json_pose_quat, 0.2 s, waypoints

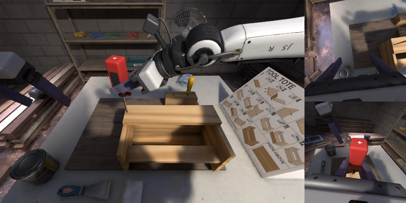R 457 106 316, 28 79 -55, 95 -32 3, 42. L 411 324 291, 34 0 -94, 0 -100 0, 112. Base. Head 0 43. Camera 150 -1 532, 73 0 -68, 0 -100 0
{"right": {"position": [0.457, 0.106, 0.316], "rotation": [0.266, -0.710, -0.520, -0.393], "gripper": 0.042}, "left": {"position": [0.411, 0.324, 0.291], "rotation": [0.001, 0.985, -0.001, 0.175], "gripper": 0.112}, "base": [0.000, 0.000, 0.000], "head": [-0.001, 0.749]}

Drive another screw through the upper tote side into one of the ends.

{"right": {"position": [0.461, 0.106, 0.294], "rotation": [0.263, -0.723, -0.510, -0.384], "gripper": 0.032}, "left": {"position": [0.413, 0.325, 0.290], "rotation": [0.002, 0.985, 0.000, 0.173]}, "head": [0.002, 0.749]}
